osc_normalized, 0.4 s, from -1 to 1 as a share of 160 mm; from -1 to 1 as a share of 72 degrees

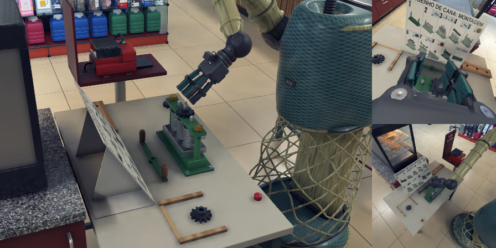R 704 23 266, 77 -11 -63, -14 -99 0, 49. Base. Camera 1485 1158 969, -48 -71 -51, -84 54 4

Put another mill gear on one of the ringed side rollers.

[0.162, 0.390, -0.116, -0.004, 0.005, 0.081, -0.08, 0.000, 0.000, 0.000]
